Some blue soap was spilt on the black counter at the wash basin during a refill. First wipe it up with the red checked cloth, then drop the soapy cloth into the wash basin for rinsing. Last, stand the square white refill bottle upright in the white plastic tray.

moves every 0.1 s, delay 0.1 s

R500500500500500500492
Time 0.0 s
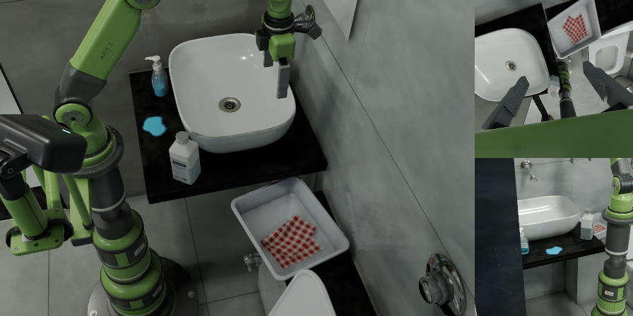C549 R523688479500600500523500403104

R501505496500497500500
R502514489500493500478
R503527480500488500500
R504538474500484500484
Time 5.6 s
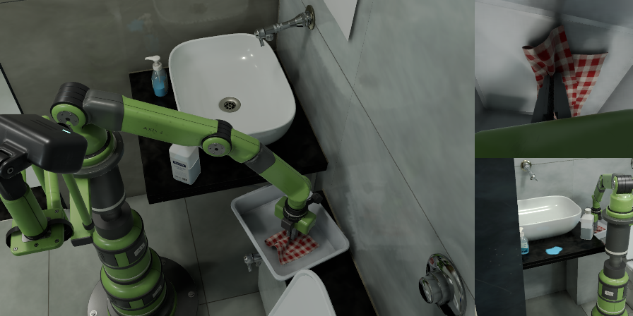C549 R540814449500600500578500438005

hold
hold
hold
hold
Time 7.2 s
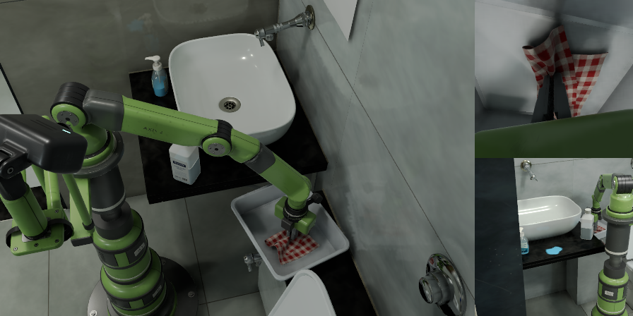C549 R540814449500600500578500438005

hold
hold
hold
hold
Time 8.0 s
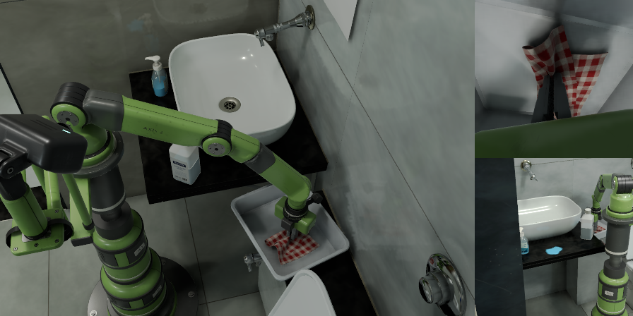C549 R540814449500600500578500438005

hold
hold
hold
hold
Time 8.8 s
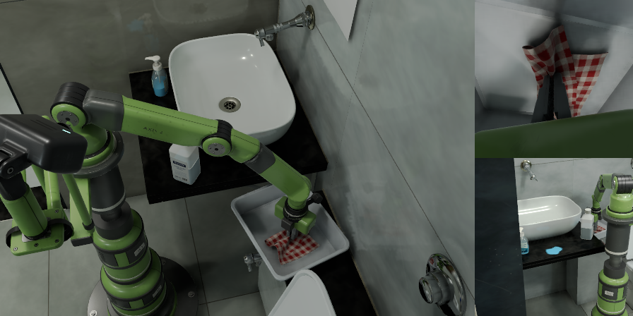C549 R540814449500600500578500438005

hold
hold
hold
hold
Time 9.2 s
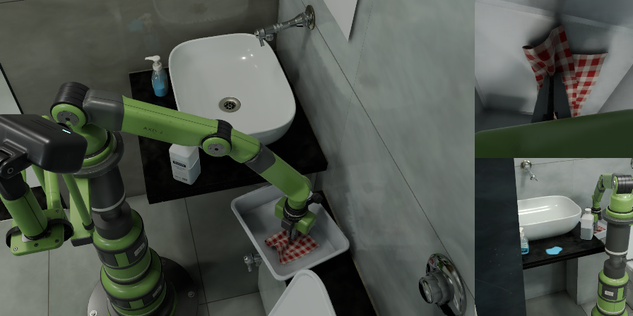C549 R540814449500600500578500438005

hold
hold
hold
hold
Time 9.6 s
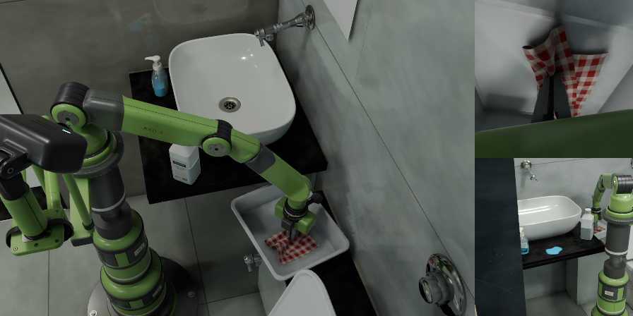C549 R540814449500600500578500438005

hold
hold
R497497500
R496485500
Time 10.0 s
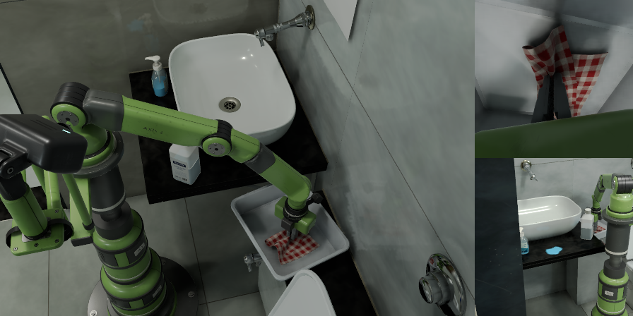C549 R540814449500600500578500438004

R495469500
R495453500
R493444500
R492440500
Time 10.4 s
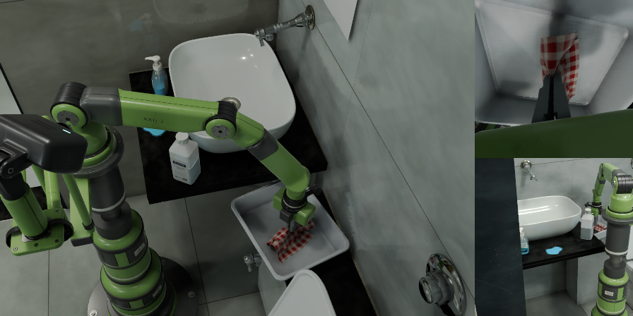C549 R538801449500600500578500438004

R493442500
R493444499
R494453499
R495465500
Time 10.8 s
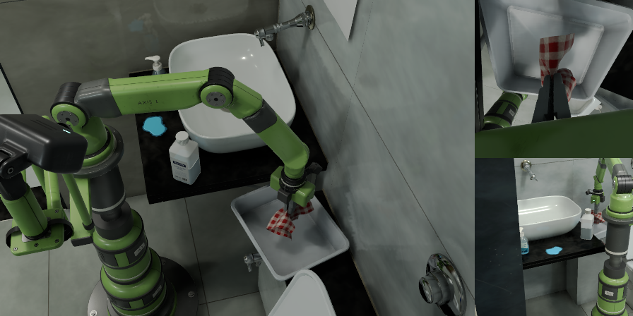C549 R535779448500600500578500438004

R497480500
R499491500
R500498500
hold
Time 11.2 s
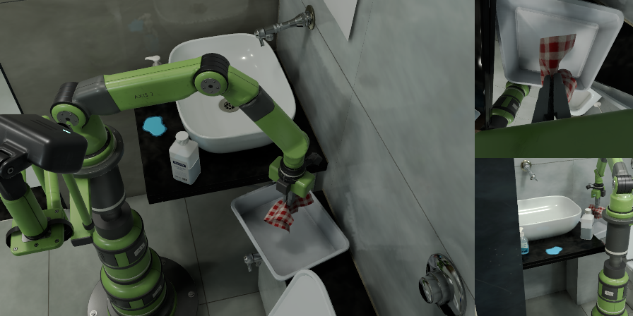C549 R534771448500600500578500438004

hold
hold
hold
hold
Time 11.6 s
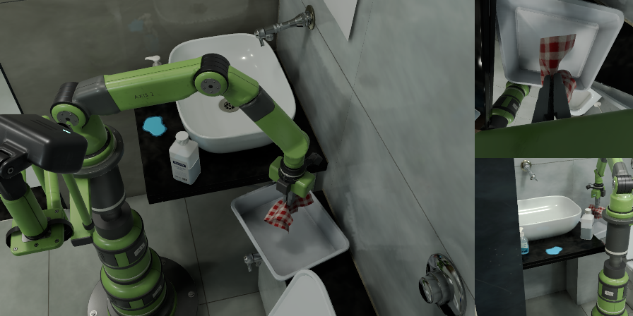C549 R534772448500600500578500438004

R496488502
R490474505500501500500
R485458508
R481450510500502500500
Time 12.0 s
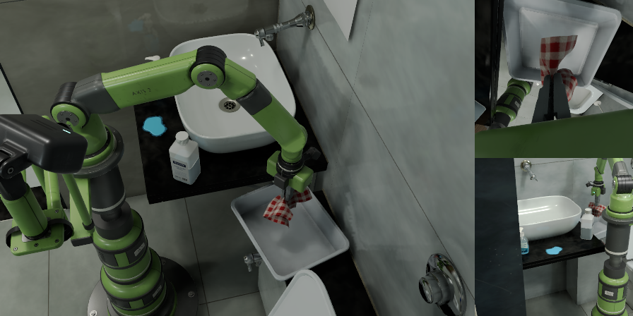C549 R532765450500600500578500437004

R478446512
R475448514500502500500
R471451517
R467454520500502501500
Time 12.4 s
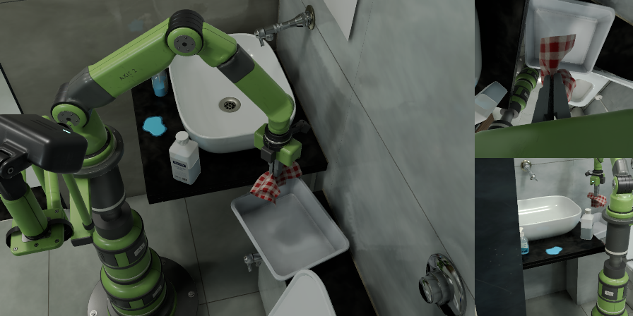C549 R523745454501600500576499436004

R463459523500503501500
R460463526500503501500
R456470529500503501500
R454476532500503501500
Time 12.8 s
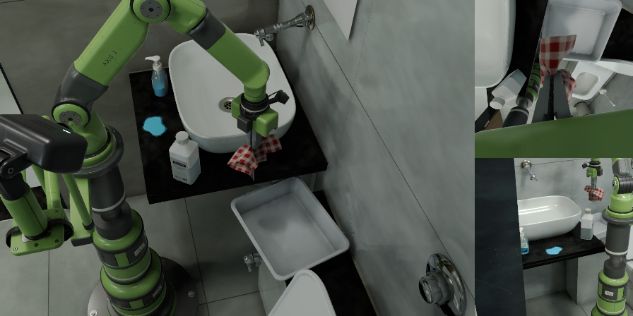C549 R509729464501600500574499433004

R453483534500504501500
R452488534501504500500
R452493535501504500500
R451495536500503501500
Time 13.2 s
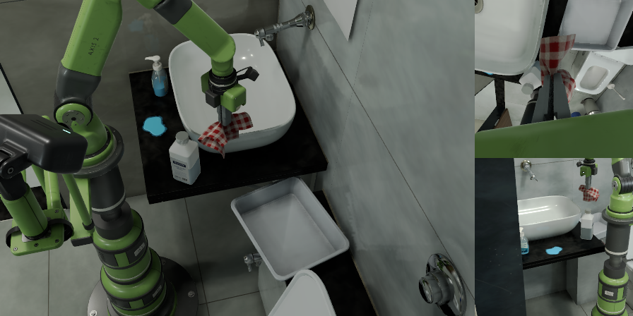C549 R490722476501600500571499429004

R452496536500503501500
R452497536500504501500
R451497536501504500500
R450497537501504501500
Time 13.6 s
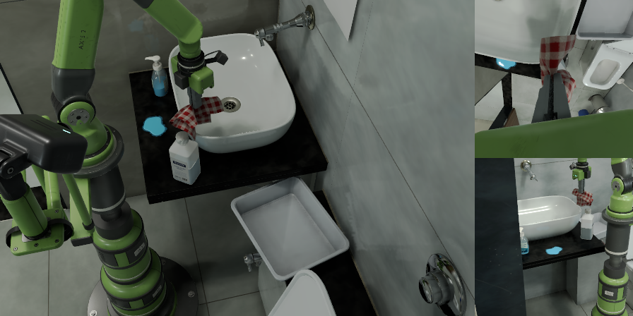C549 R471721490500600499567499426004

R451499537501504501500
R452503537500504501500
R454513536500504500500
R457523534501503500500
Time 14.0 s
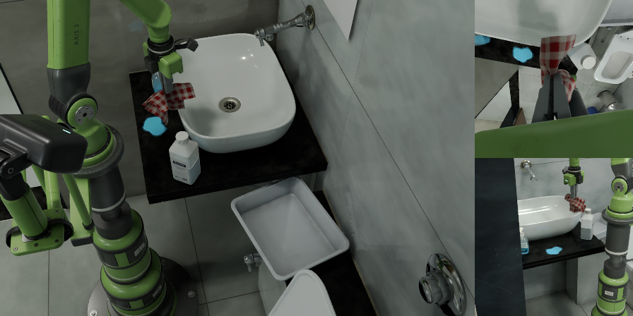C549 R452721504501600499564499423004

R464536530501503501500
R472545525501503501500
R480553520500503500500
R486557515500502500500
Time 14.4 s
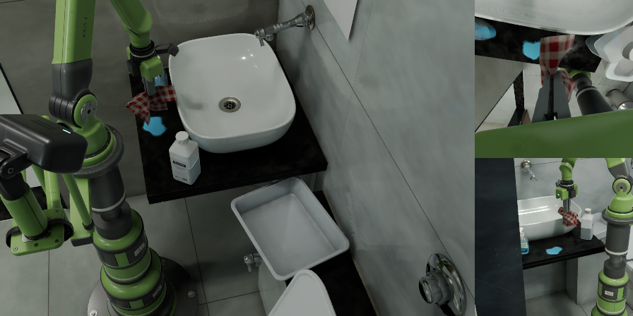C549 R439735514501600499560499420004

R491558512501502501500
R493555509
R495543507501501501500
R496530505
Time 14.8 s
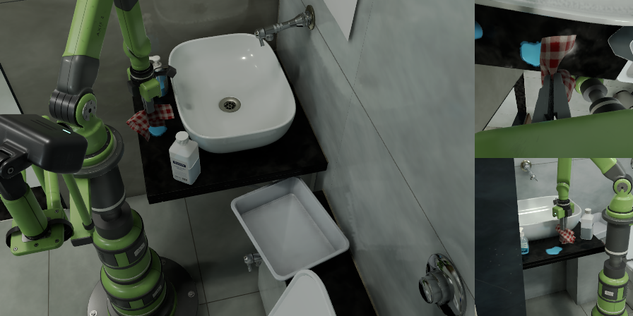C549 R435757519500600499559500419004

R498515502
hold
hold
R500500500
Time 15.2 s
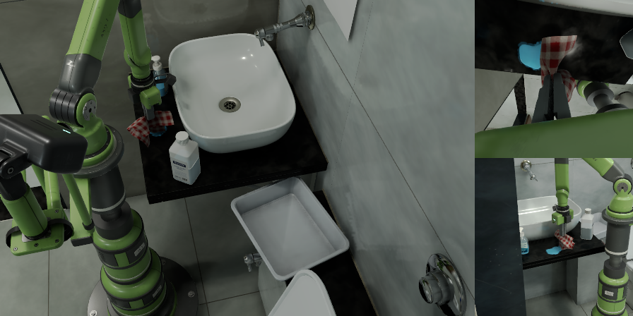C549 R434762519500600500558500419004

R500500500500501500500
hold
hold
hold
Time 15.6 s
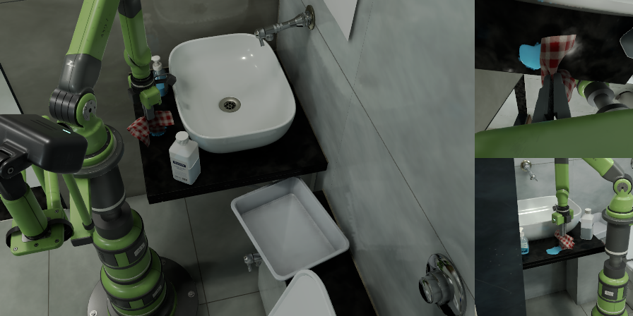C549 R434762520500600500558500418004

hold
hold
hold
hold
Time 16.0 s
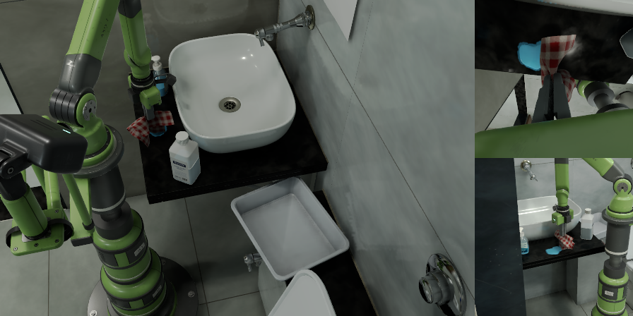C549 R435762519500600500558500418004

hold
hold
hold
hold
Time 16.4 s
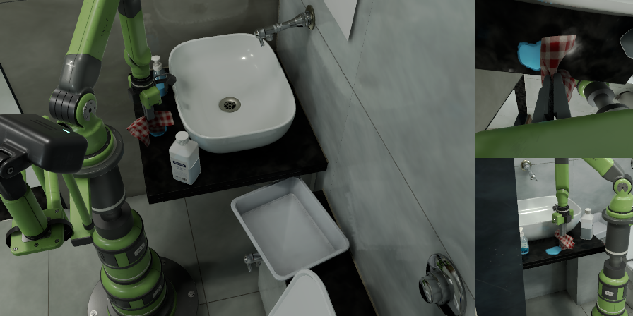C549 R435762520500600500558500418004

hold
hold
hold
hold
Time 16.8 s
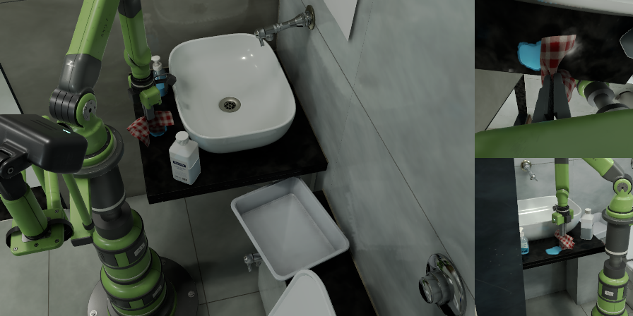C549 R435762519500600500558500418004

hold
hold
hold
hold
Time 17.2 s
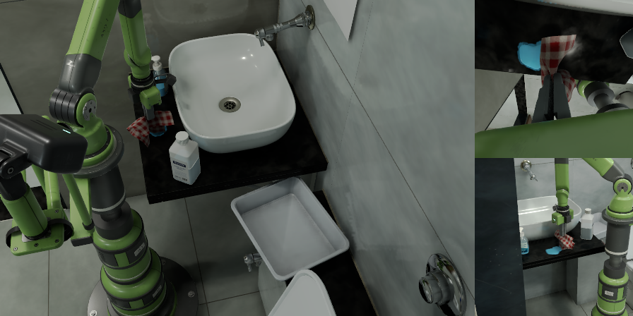C549 R435762519500600500558500418004

hold
hold
hold
hold
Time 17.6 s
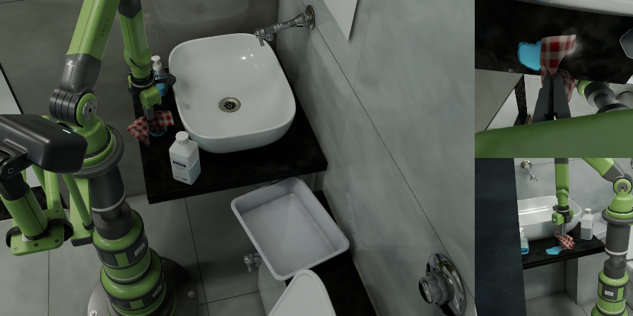C549 R435762519500600500558500418004

hold
hold
hold
R500510502
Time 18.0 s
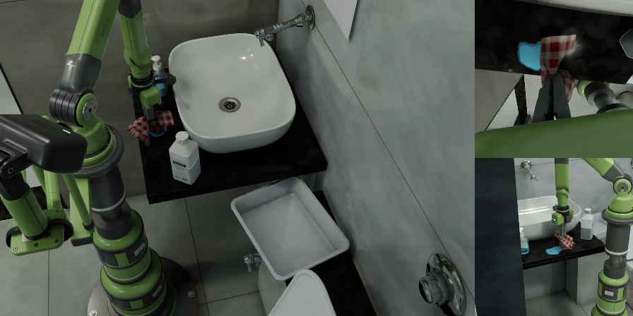C549 R435762519500600500558500418004

R499519505
R497525512
R496524518
R495522523
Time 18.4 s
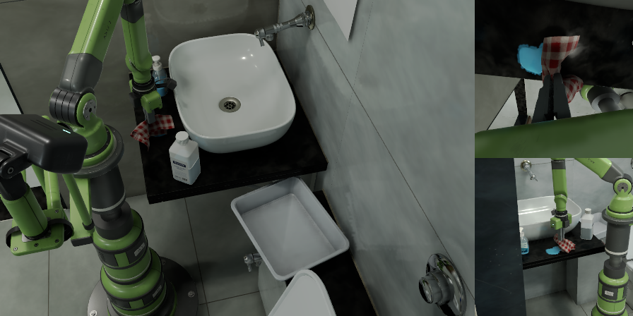C549 R434770523500600500558500418004

R494520525
R494519525
R495519523
R496519518
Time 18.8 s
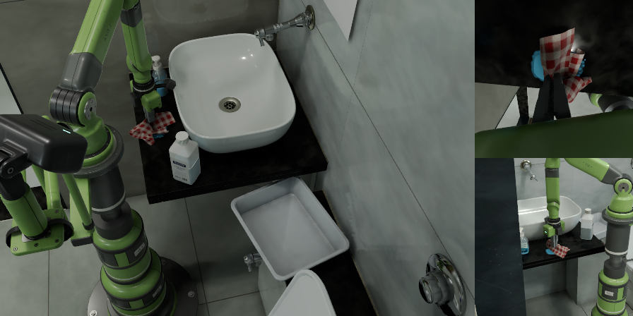C549 R432778532500600499558500418004

R497517513
R500511504
R502504496
R505502487
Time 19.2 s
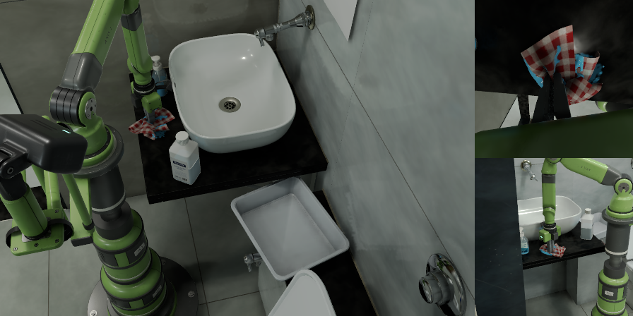C549 R431783536500600500558500418004

R506502481
R506502482
R505502486
R502502496
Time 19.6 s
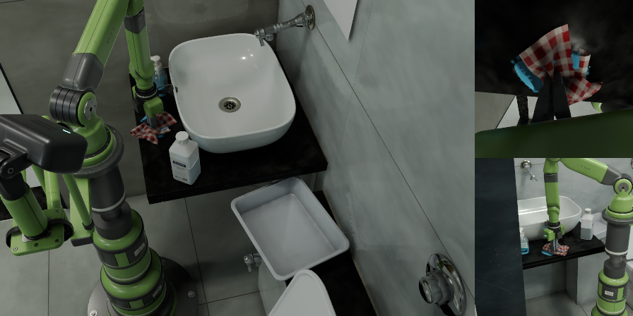C549 R433783531500600500558500418004

R500502504
R498502513
R498502519
R498502518
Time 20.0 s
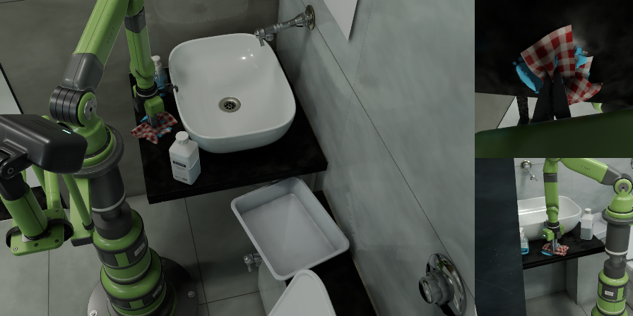C549 R433783533500600500558500418004

R499502513
R501502504
R503502496
R505502487
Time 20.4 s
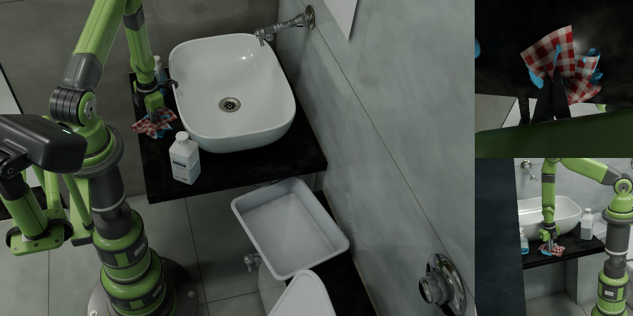C549 R433783537500600500558500418004

R506502482
R505502482
R504502486
R502502495
